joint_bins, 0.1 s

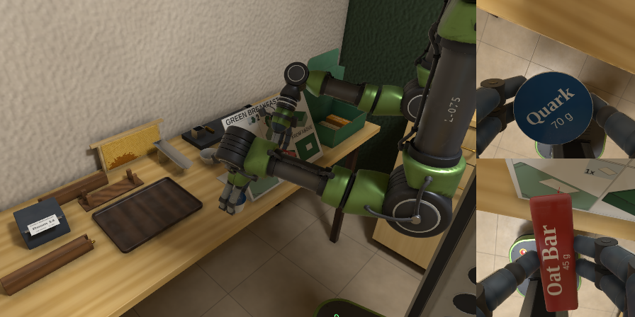R joints -7 -4 102 39 -89 98, 451 -108 193, 7 0 -100, 0 -100 0, 27, tips 0 -21 145, 12 22 146, -12 23 146. L joints 4 -9 107 41 -89 85, 448 173 194, 21 0 -98, 1 -100 0, 46, tips 0 31 145, 12 -32 146, -12 -32 146. Torso joints 838. Base. Camera 100 761 794, 41 -72 -56, -87 -50 0

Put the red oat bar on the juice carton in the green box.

128 127 129 128 128 128 24 128 128 128 128 128 128 128 128 128 128 127 129 128 128 128 62 128 128 128 128 128 128 128 128 128 128 129 107 123
